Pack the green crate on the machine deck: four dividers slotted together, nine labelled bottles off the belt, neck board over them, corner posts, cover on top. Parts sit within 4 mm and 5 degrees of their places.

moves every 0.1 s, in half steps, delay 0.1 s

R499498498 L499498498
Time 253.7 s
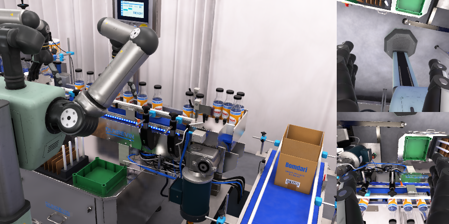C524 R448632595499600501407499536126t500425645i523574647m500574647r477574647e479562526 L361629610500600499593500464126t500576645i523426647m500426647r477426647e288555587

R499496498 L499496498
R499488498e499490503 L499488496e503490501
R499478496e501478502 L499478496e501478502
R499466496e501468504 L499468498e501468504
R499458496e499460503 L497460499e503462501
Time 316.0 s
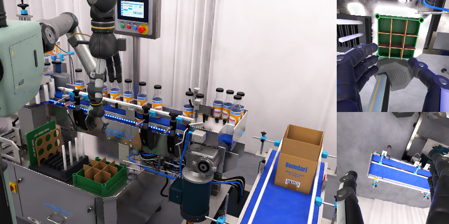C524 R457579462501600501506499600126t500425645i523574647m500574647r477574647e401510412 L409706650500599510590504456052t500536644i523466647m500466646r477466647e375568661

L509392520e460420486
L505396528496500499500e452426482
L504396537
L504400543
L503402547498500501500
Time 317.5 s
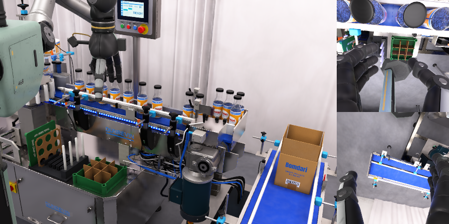C524 R457579462501600501506499600126t500425645i523574647m500574647r477574647e401510412 L408645702501600504589501455052t500536644i523466647m500466646r477466647e361534651

L479502583
L483500558
L489498537
L495498516
hold
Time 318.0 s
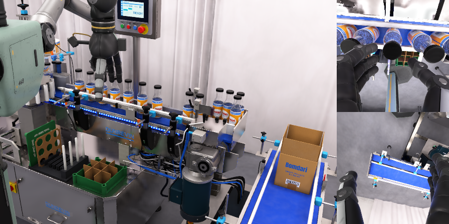C524 R457579462501600501506499600126t500425645i523574647m500574647r477574647e401510412 L404646722500600504589502455052t500536644i523466647m500466646r477466647e370542655

hold
L497496497500500500500
hold
hold
hold
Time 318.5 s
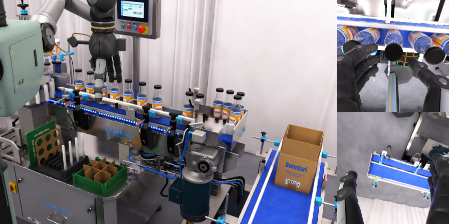C524 R457579462501600501506499600126t500425645i523574647m500574647r477574647e401510412 L403646723500600504589502455052t500536644i523466647m500466646r477466647e371542655

hold
hold
L497496497
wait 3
L499510496
L501522496
L501530496
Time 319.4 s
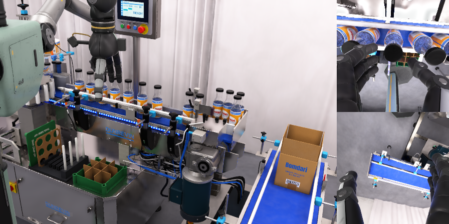C524 R457579462501600501506499600126t500425645i523574647m500574647r477574647e401510412 L404648722500600504589502455052t500536644i523466647m500466646r477466647e371543655

L499530498
L499526498
L499518496
L497510497
hold
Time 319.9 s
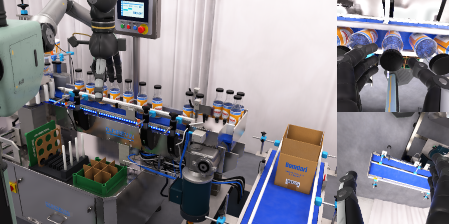C524 R457579462501600501506499600126t500425645i523574647m500574647r477574647e401510412 L404655722500600504589502455052t500536644i523466647m500466646r477466647e371547657

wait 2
Lt500499500i500502500m500502500r500502500
Lt500495500i500505500m500505500r500505500
Li500505500
Li500505500m500505500r500505500
Lt500496500i500505500m500505500r500505500
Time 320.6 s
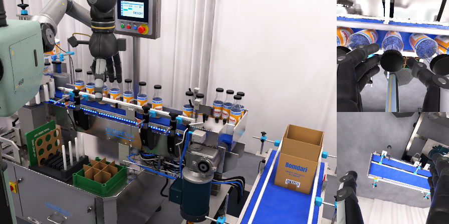C524 R457579462501600501506499600126t500425645i523574647m500574647r477574647e401510412 L404655722500600504589502455046t500533645i523469647m500469646r477469647e371547657

Lt500496500i500505500m500505500r500505500
Lt500496500i500505500m500505500r500505500
Lt500496500i500505500m500499500r500505500
Lt500501500i500505500r500505500
Li500505500r500505500
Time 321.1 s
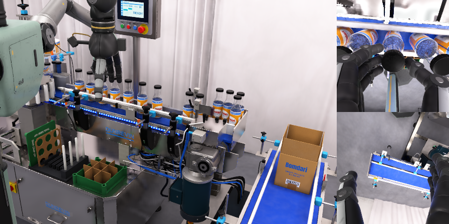C524 R457579462501600501506499600126t500425645i523574647m500574647r477574647e401510412 L404655722500600504589502455039t500529645i523476647m500473647r477476647e371547657

Li500505500m500501500r500505500
Li500505500r500505500
Li500505500r500505500
Li500505500r500505500
Li500505500r500505500
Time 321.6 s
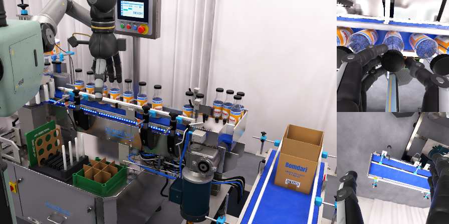C524 R457579462501600501506499600126t500425645i523574647m500574647r477574647e401510412 L404655722500600504589502455041t500531645i523483647m500472647r477484647e371547657

Li500506500r500505500
Li500506500r500505500
Li500506500r500506500
Li500507499r500506500
Lt500500501i500507499r500507499
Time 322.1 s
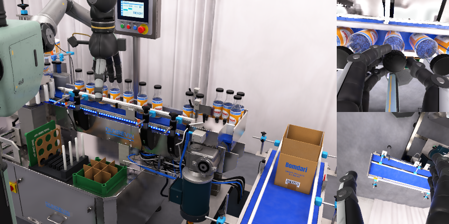C524 R457579462501600501506499600126t500425645i523574647m500574647r477574647e401510412 L404655722500600504589502455042t500532645i523489648m500472647r477489647e371547657

Lt500494499i500504498m500503499r500504498
Lt500484496i500508496m500508498r500507496
Lt500474492i500512494m500512497r500511494
Lt500474491i500513494m500511497r500512494
Li500514494m500511498r500514494
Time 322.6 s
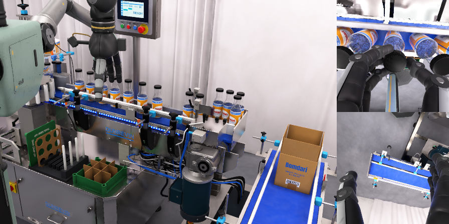C524 R457579462501600501506499600126t500425645i523574647m500574647r477574647e401510412 L404655722500600504589502455036t500531645i523492647m500477646r477492647e371547657

hold
Lt500476492m500511497
Lm500512496
hold
hold
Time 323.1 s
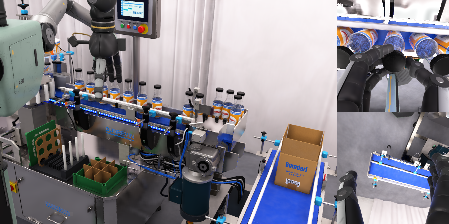C524 R457579462501600501506499600126t500425645i523574647m500574647r477574647e401510412 L404655722500600504589502455035t500530644i523492647m500477646r477491647e371547657

L497494497
L497478497
L497458499
L497434497
L499416490
L498422467
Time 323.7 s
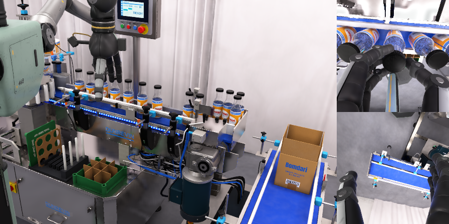C524 R457579462501600501506499600126t500425645i523574647m500574647r477574647e401510412 L404648722500600504589502455035t500530644i523493647m500477646r477491647e371543655

L496444438501500502500e465452476
L496470413e454458475
L498488399501500502500e451462474
L499504395
L501514394
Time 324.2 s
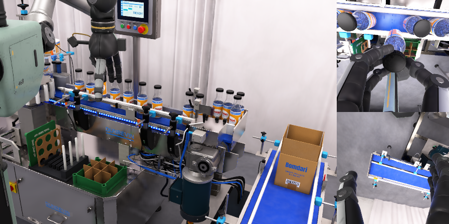C524 R457579462501600501506499600126t500425645i523574647m500574647r477574647e401510412 L404636705499600505589503455035t500530644i523493647m500477646r477491647e360529648

L504524398
L507534401
L506544405
L502554411
L493564422
